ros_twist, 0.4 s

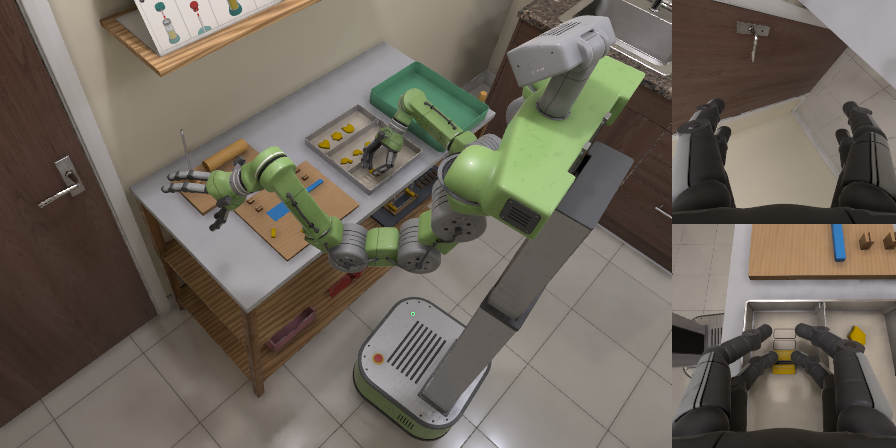R 477 -146 896, 6 61 -79, 100 -9 0, 25, tips 18 -20 146, 18 20 147, -18 16 147, -18 -15 147. L 591 492 1219, 66 38 -65, -58 -29 -76, 126, tips 18 74 147, 18 -74 147, -18 -74 147, -18 74 147. Base. Camera -69 919 2190, 31 -50 -81, -78 -62 8

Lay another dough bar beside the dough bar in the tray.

right_twist: {linear: {x: -0.001, y: -0.001, z: -0.021}, angular: {x: 0.00, y: 0.00, z: 0.00}}
right_gripper: {position: 0.024}
right_thumb: {thumb_x: 0.000, thumb_y: 0.000, thumb_z: 0.000}
right_index: {index_x: 0.000, index_y: 0.000, index_z: 0.000}
right_middle: {middle_x: 0.000, middle_y: 0.000, middle_z: 0.000}
right_ring: {ring_x: 0.000, ring_y: 0.000, ring_z: 0.000}
left_twist: {linear: {x: 0.000, y: 0.000, z: 0.000}, angular: {x: 0.00, y: 0.00, z: 0.00}}
left_gripper: {position: 0.126}
left_thumb: {thumb_x: 0.000, thumb_y: 0.000, thumb_z: 0.000}
left_index: {index_x: 0.000, index_y: 0.000, index_z: 0.000}
left_middle: {middle_x: 0.000, middle_y: 0.000, middle_z: 0.000}
left_ring: {ring_x: 0.000, ring_y: 0.000, ring_z: 0.000}
cmd_vel: {linear: {x: 0.000, y: 0.000}, angular: {z: 0.000}}
